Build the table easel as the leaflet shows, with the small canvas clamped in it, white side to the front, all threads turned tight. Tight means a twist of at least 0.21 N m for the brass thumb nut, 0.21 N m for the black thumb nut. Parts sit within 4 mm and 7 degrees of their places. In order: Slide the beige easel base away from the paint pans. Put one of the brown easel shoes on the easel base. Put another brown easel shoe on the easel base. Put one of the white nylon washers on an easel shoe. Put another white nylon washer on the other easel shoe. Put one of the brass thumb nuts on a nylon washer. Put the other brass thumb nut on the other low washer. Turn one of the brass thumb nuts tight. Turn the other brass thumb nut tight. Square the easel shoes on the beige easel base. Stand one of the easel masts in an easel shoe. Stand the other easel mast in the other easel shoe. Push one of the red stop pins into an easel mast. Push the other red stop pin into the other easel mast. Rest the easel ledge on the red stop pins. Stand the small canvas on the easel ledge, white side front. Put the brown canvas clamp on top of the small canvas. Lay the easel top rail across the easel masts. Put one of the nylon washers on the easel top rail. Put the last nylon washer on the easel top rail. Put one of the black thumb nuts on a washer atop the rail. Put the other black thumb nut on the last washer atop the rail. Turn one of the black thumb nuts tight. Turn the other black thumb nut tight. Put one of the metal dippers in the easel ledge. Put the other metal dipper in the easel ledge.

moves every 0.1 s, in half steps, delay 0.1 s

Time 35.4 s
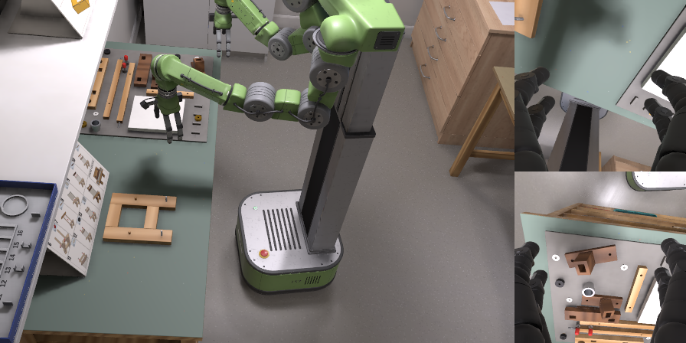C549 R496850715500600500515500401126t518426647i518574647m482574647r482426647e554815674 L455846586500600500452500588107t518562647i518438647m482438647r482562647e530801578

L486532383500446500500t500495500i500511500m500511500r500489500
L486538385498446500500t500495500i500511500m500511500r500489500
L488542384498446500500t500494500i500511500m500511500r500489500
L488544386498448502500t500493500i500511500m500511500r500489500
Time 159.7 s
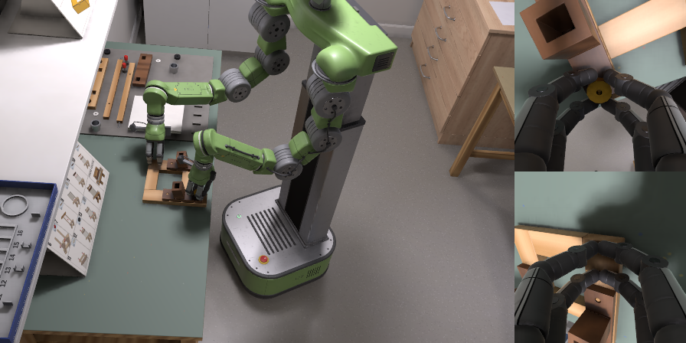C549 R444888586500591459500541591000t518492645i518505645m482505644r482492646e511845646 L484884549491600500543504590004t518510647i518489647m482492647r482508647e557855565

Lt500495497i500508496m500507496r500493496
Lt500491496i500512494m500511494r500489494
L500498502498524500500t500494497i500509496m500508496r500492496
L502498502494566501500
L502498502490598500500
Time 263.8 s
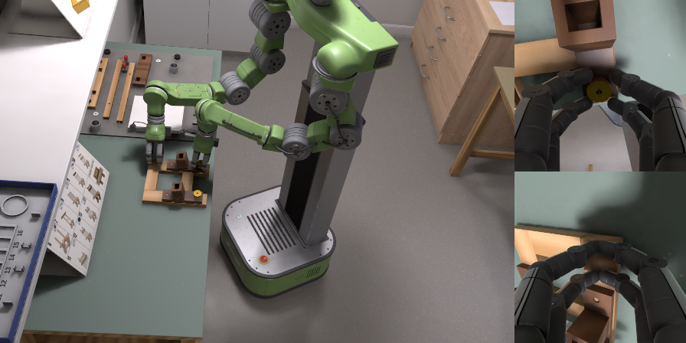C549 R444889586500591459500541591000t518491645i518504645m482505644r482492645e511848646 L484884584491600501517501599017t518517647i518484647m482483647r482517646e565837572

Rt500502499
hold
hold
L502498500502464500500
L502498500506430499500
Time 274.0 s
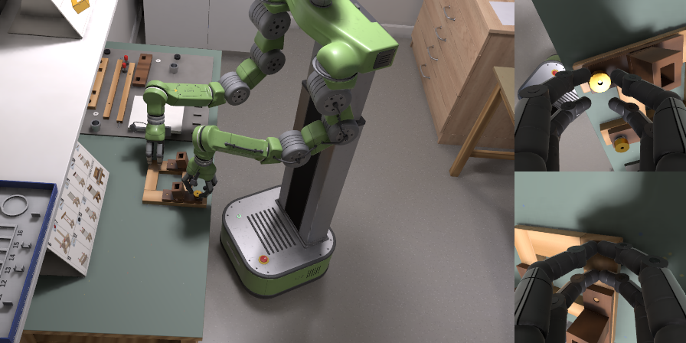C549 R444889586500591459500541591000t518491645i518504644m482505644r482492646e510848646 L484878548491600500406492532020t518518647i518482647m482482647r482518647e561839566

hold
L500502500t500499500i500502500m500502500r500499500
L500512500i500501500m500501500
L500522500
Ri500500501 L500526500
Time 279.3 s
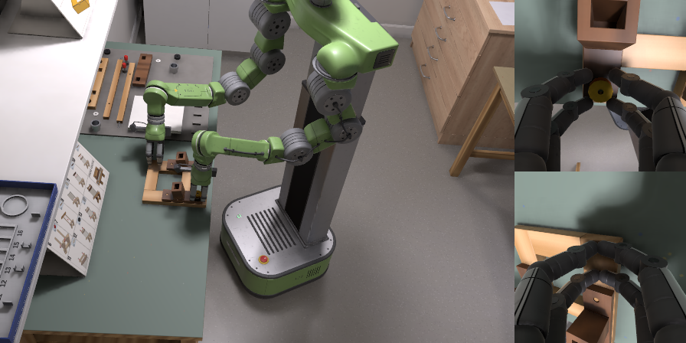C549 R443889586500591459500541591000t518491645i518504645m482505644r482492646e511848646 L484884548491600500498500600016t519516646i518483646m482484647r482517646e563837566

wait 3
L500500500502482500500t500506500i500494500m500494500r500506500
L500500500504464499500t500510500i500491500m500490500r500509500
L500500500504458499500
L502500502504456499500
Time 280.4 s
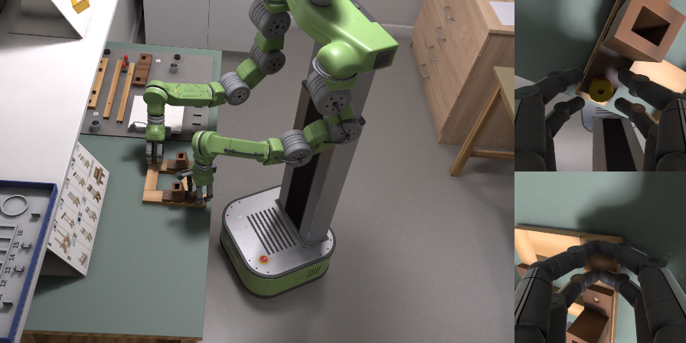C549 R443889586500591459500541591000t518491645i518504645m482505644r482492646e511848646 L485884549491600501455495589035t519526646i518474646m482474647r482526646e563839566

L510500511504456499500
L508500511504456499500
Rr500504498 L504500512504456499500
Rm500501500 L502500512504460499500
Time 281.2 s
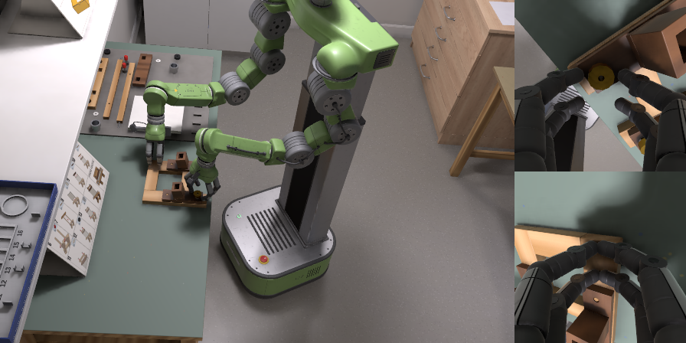C549 R444889586500591459500541591000t518491645i518504645m482505644r482492646e511848646 L487884552491600500417493555035t519526646i518474646m482474647r482526646e565841567

hold
Lt500498500i500503500m500503500r500498500
Lt500496500i500505500m500505500r500496500
Lt500496500m500505500
Lt500496500i500505500m500505500r500496500
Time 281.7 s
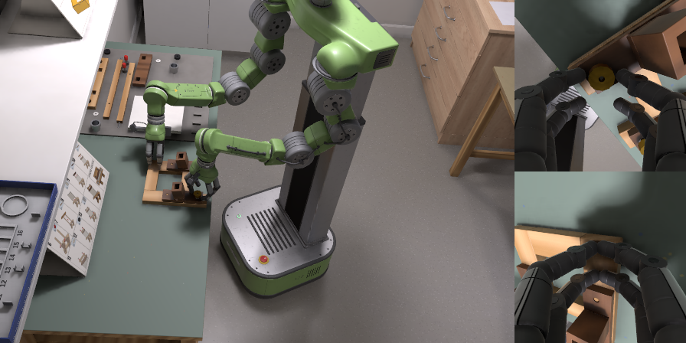C549 R444889586500591459500541591000t518491645i518504645m482505644r482492646e511848646 L487884552491600500417493555030t519523646i518477646m482477647r482524646e565841567

Lt500496500i500505500m500505500r500496500
Lt500496500i500505500m500505500r500496500
Rr500503499 Lt500501500i500499500m500505500r500496500
Lm500506500r500496500
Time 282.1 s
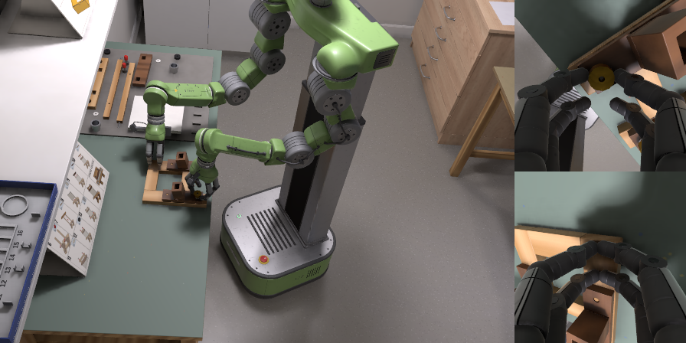C549 R444889586500591459500541591000t518491645i518504645m482505644r482492646e511848646 L487884552491600500417493555024t519520647i518480647m482482647r482519646e565841567

Lm500505500r500496501
Lm500506500r500496500
Li500501500m500506500r500495500
Lm500506500r500494500
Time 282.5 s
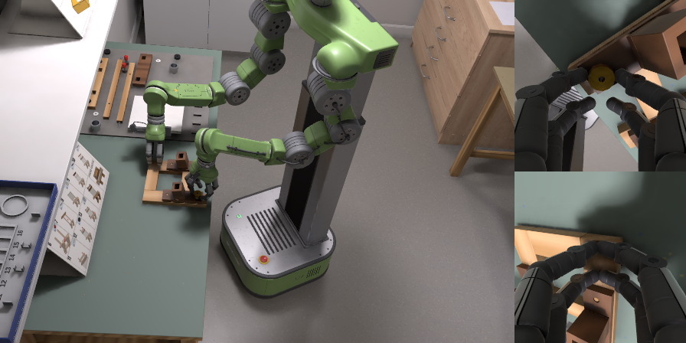C549 R444889586500591459500541591000t518491645i518504645m482505644r482492646e511848646 L487884552491600500417493555027t519522646i518479647m482488647r482515647e565841567

Lm500506500r500495500
Lm500505500r500495500
Lr500494500
Lr500495500
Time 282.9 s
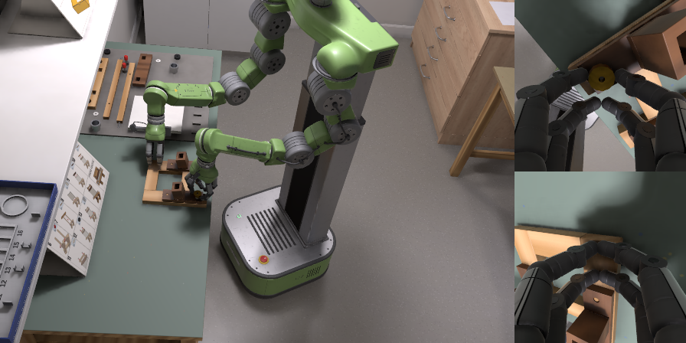C549 R444889586500591459500541591000t518491645i518504645m482505644r482492646e511848646 L487884552491600500417493555027t519522646i518479647m482494647r482509647e565841567

Lt500495499i500508498m500508496r500493497
Lt500485495i500522492m500522488r500480489
Lt500477490i500533483m500533478r500469479
L500498502t500476489i500535481m500534476r500467478
Lt500476489m500534476
hold
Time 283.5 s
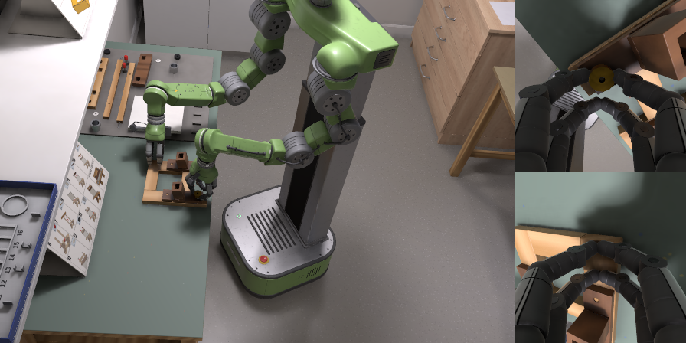C549 R443889586500591459500541591000t518491645i518504645m482505644r482492646e511848646 L487884552492600500417493555020t519519646i518482646m482497646r482506646e565841567

Rr500504499
Rt500501499i500501500
hold
L502498502500506502500
Rt500502500 L504498499498526500500
L508498497494550501500
L507498495494562501500
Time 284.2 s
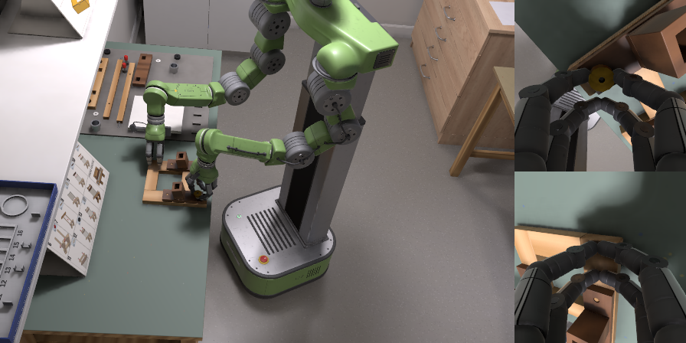C549 R444889586500591459500541591000t518491645i518504644m482505644r482493646e511848646 L487884552491600501421493561020t519518646i518482646m482497646r482506646e565841567

Rm500500501 L509498494494564501500
Rt500502499 L507498493494566501500i500530484
L507500493494562501500t499488494i500520489m500536476r500465477
L506500497496540501500m500534477r500466478
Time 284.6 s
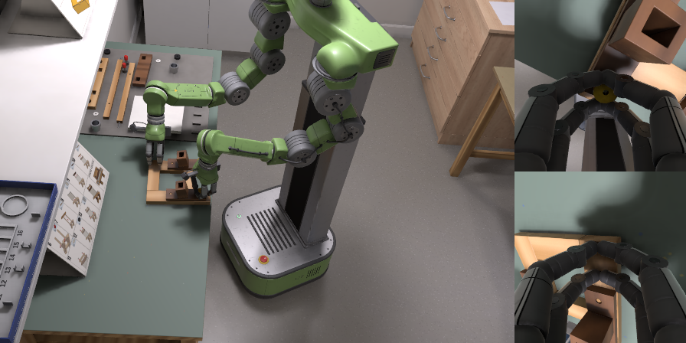C549 R444889586500591459500541591000t518491646i518504644m482506644r482493646e510848646 L488884550491600500455496589000t519507641i518496640m482498645r482505646e567839567

Lt499508505i500488506m500498501r500499501
Lt499505505r500498500
Li500489505m500498500
L502506500500506498500t499502503
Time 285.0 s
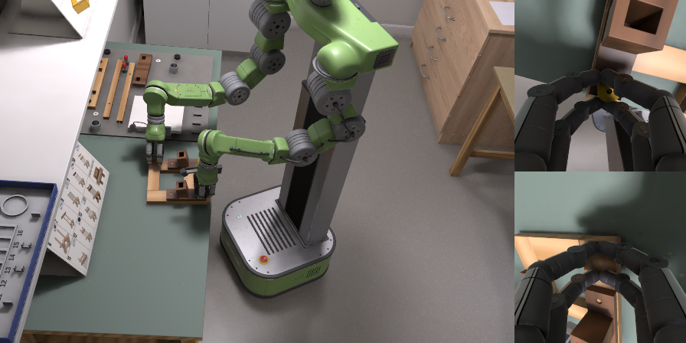C549 R444889586500591459500541591000t518491645i518504644m482506644r482493646e510848646 L488884549490600500471497596000t520507643i518491644m482495647r482508648e567839567

L501506496498532498500t499500503
L503506491496560499500
Rt500502499i500500501 L504506489494574499500t499500502
L504508489492572499500t499498499i500508497m500510495r500488495
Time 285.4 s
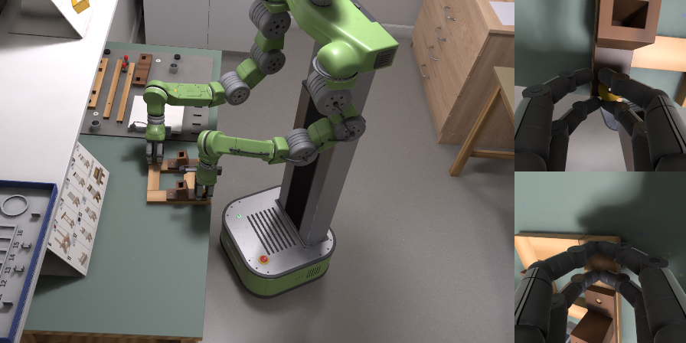C549 R444889586500591459500541591000t518491645i518504644m482505644r482493646e510848646 L488883549490600501492499600004t520505645i518485646m482494647r482508648e567837567

L505508493494546499500t498488493i500522490m500523487r500476487
L506504497498518498500t498482488i500532482m500534477r500465477
Lt499482489i500530483m500535476r500465476
Rr500503498
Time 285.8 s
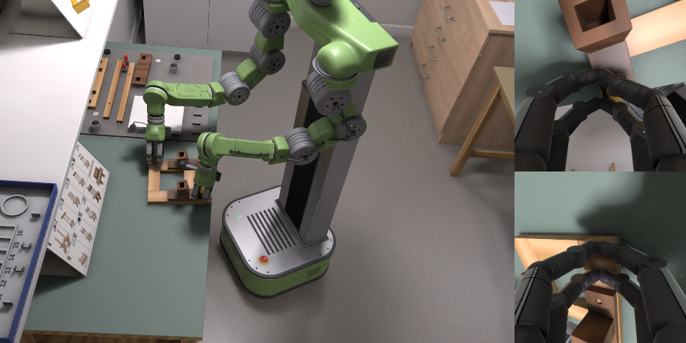C549 R444889586500591459500541591000t518491645i518503644m482505644r482493646e510848646 L488884547491600500526502596000t519501643i518491644m482495646r482505647e567836567

Lt500484490i500528484m500533477r500466477
Lt500493495i500519490m500522486r500477485
Lt499511501i500499499m500498497r500501497
Lt499522503i500484502m500480500r500519500
Lt499524504i500482503m500478501r500521501
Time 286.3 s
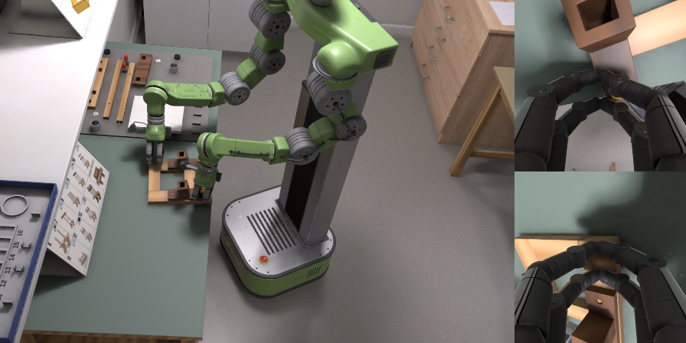C549 R444889586500591459500541591000t518491645i518503645m482505644r482492646e510848646 L488884547491600500526502596000t519504643i518491644m482494645r482506645e567836567

Lt500524504m500481502
Lt500522504m500491501
Lt500520503i500498500r500503500
Lt500519504
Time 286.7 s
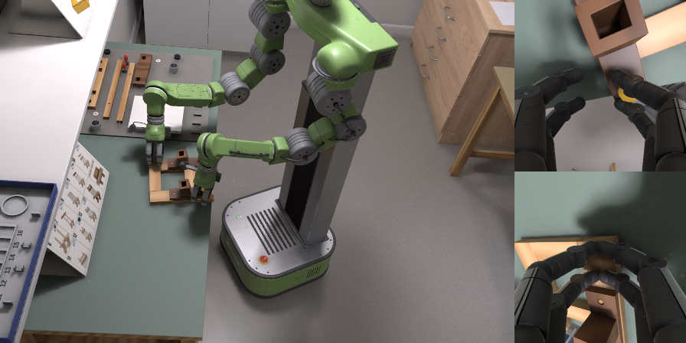C549 R443889586500591459500541591000t518491645i518504645m482505644r482492646e510848646 L488884546491600500526502597028t518519644i518474647m482474647r482526647e567836567

Lt500518503
Ri500501500 Lm500501500r500498500
Lt500515503
Lt500502501i500504499m500504499r500495499
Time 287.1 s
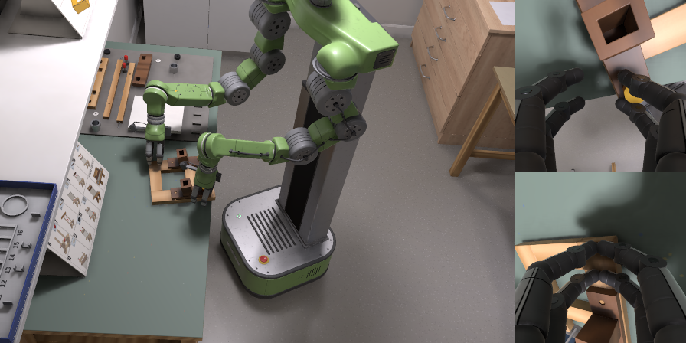C549 R443889586500591459500541591000t518491645i518504645m482505644r482492646e510848646 L488884546491600500526502597036t519527646i518475647m482474647r482526647e567836567

Lt500494499i500510497m500510497r500490497
Lt500487497i500516495m500515495r500485495
L502500502t500488497i500514496m500514496
L500486498t500495499i500505499m500504499r500496499
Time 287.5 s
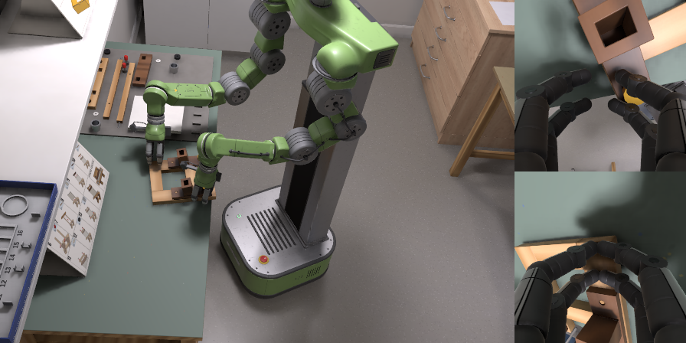C549 R444889586500591459500541591000t518491645i518504644m482505644r482492646e510848646 L488884547491600500526502596019t519520645i518485643m482485643r482515644e567836567

L499472496t500504501i500493502m500493502r500507502
L504472501500492502500t500514503i500480504m500481504r500519504
R503500504 L510482511500484502500t500519502i500476503m500476503r500524503
R502484510 L516492522502474502500t500516501i500480502m500480502r500520502
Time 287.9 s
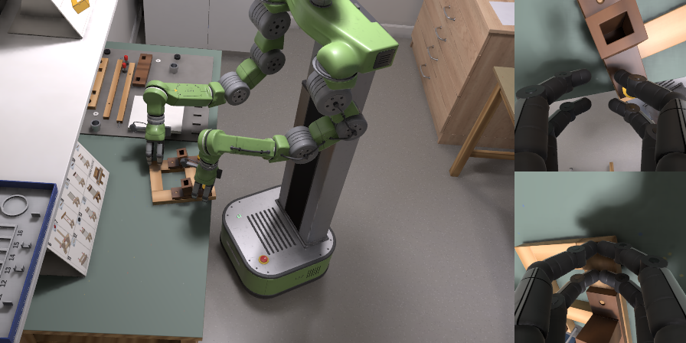C549 R444889586500591459500541591000t518491645i518504644m482505644r482492646e510848646 L489880547490600500523502597031t519525646i518478645m482478645r482522645e567835567

R501464518 L518498527503468504500
R501450522 L521502531501464504500
R503452522t500510496i500487494m500487494r500515493 L521502533501464504500
R502470514t500519490i500476485m500475485r500526484 L519502531503466504500
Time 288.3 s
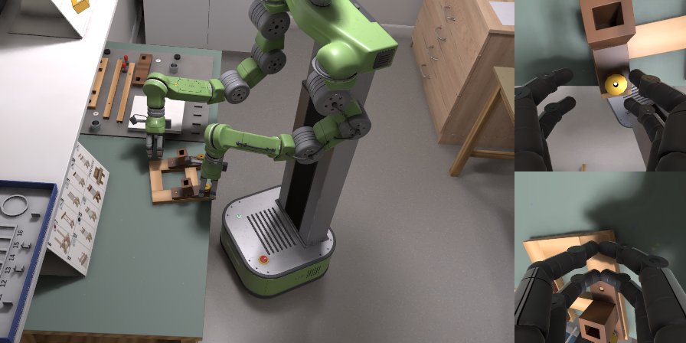C549 R444881589500591459500541591000t518492645i518505645m482507645r482493645e510847647 L492880553488599498499502600058t519538646i518463646m482463646r482537646e572836569

Rt500519489i500474483m500474483r500527482 L517504528503468504500i500499500
Rt500512493i500484490m500483490r500518490 L511504517502480502500
Rt500504498i500494497m500494497r500507497
Rt500498500i500502501m500502500r500499500 L502500500500500500500
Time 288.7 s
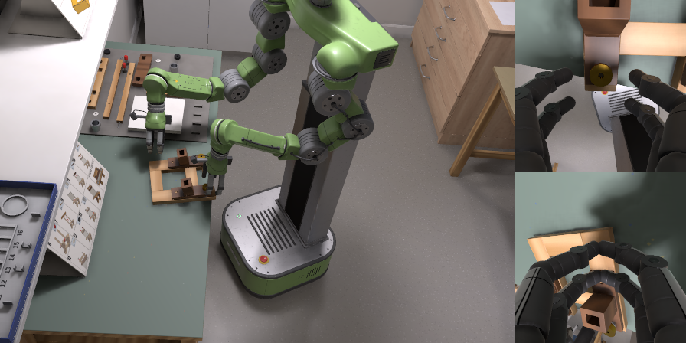C549 R444879590500591459500541591000t518494644i518504644m482506644r482495644e510846647 L495880557486599497481500598059t519538646i518462646m482463646r482538646e577839570

Rt500498500i500502501m500502500r500499500 L502498500
L502498502
Rt500504498i500495497m500494497r500506497
Rt500514493i500481489m500482490r500518489
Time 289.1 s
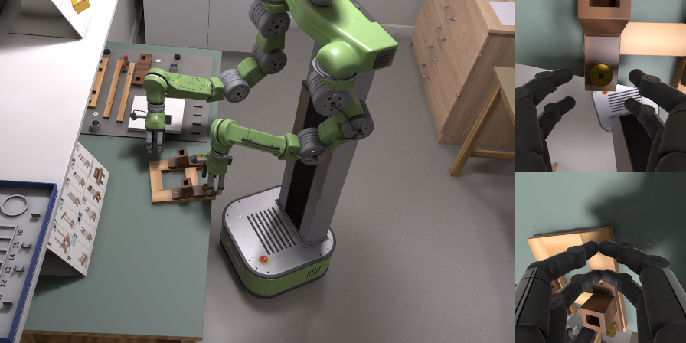C549 R444879590500591459500541591000t518491645i518506645m482508645r482494645e510846647 L495880557486599497481500598059t519538646i518462646m482463646r482538646e577839570

Rt500521487i500471480m500471481r500528480
Rt500517490i500476485m500477485r500523485
Rt500509495i500486493m500486493r500513493
Rt500502500i500496499m500496499r500503499
Rt500497501i500503502m500503502r500497502
Rm500504501r500497501
Rm500503501
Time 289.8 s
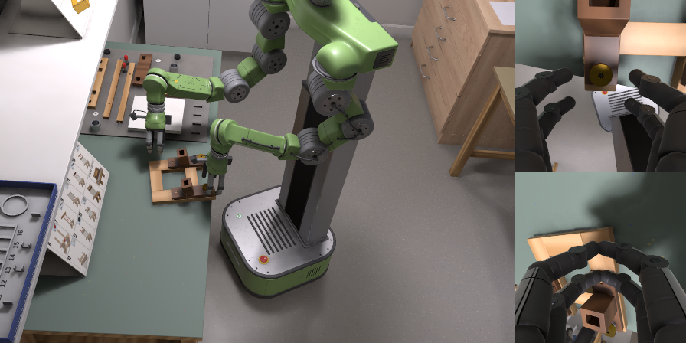C549 R444879590500591459500541591000t518492644i518505644m482507644r482494644e510846647 L495880557486599497481500598059t519538646i518462646m482463646r482538646e577839570

Rt500507497i500490495m500491495r500509495
Rt500517491i500477486m500477487r500523487
Rt500522488i500471480m500471481r500529481
Rt500515492i500478487m500479488r500521488
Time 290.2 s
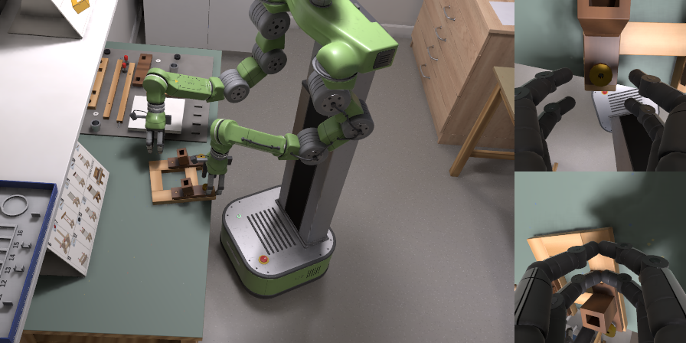C549 R444879590500591459500541591000t518493644i518504644m482506643r482495643e510846647 L495880557486599497481500598059t519538646i518462646m482463646r482538646e577839570

Rt500508496i500487493m500488494r500511494
Rt500500499i500497499m500498500r500501500
Rt500497501i500502501m500503502r500496502
hold
Ri500502501
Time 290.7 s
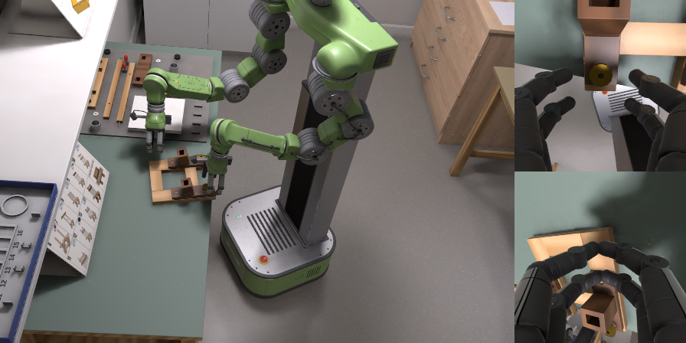C549 R444879590500591459500541591000t518492644i518505644m482507644r482494644e510846647 L495880557486599497481500598059t519538646i518462646m482463646r482538646e577839570

Rm500499500r500501500
Rt500510495i500486493m500485493r500515493
Rt500519489i500474483m500473484r500527484
Rt500521488i500471480m500471481r500529481
Rt500513494i500481489m500480489r500520489
